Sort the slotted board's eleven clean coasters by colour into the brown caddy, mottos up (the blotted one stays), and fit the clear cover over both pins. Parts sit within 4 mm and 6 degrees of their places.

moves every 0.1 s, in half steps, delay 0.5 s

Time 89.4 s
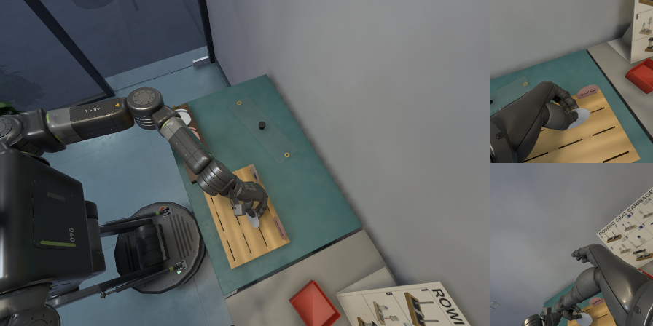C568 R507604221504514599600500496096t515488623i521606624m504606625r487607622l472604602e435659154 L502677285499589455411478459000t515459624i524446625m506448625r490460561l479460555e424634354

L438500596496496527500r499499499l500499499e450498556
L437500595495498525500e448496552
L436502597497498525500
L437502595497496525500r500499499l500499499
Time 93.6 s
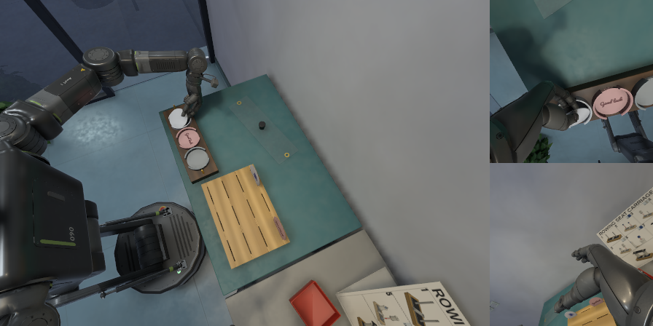C568 R507604221504514599600500496096t515488623i521606624m504606625r487607622l472604602e435659154 L434694385439542432472409469005t515463624i524443625m506444626r490457556l478458551e382637392

L504500507524500478500m500494501r500500502l500500502
L504500510529500472500r500500502
L504502510529500475500m501494502
L509504511522500479500m500500501
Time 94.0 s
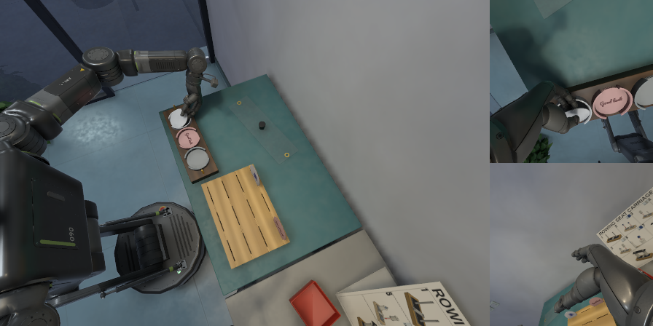C568 R507604220504514599600500496096t515488623i521606624m504606625r487607622l472604602e435659154 L434694385440543433472410468012t515467624i524439625m506442624r490459563l479460557e381637393

L515504516518500484500m500501500l501501501
L518496521512500490500m500502500
L518482521509500492500
L505476508507500493500
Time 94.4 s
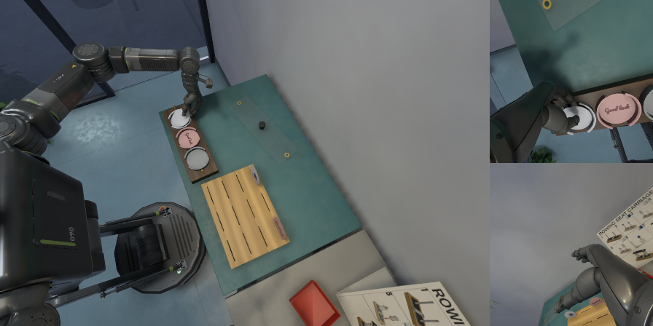C568 R507604221504514599600500496096t515488623i521606624m504606625r487607622l472604602e435659154 L436695387448564443457423452015t515467624i524439625m506436625r490460566l478460559e372634396

L490478492506500494500
L480496480
L479512475501500497500
L495502477500500496500
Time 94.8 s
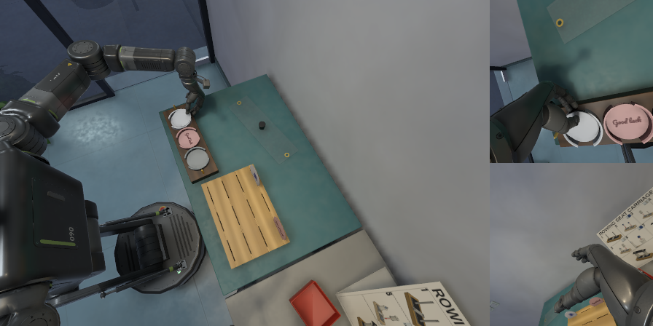C568 R507604221504514599600500496096t515488623i521606624m504606625r487607622l472604602e435659154 L440695391455574450451433445014t515467624i524439625m506438626r490460566l479461560e371633396

L518478477500502493500
L544462460501504490500
L558464439499504487500e538490492
L564468426499504484500
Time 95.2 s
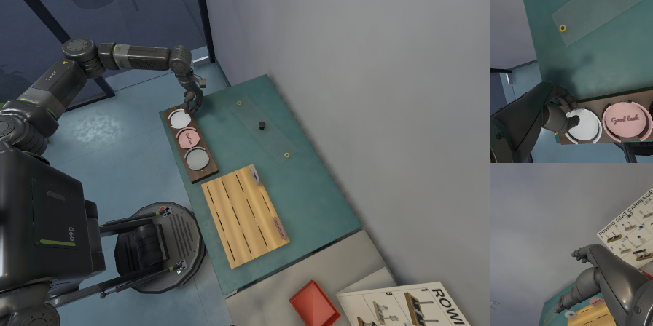C568 R507604220504514599600500496096t515488623i521606624m504606625r487607622l472604602e435659154 L437694388457577452449436443014t515467624i524439625m506439626r490460566l479461560e367633398

L564474421499504484500
L566476418501506483500
L566480418500506481500
L564482419498506482500e551500479
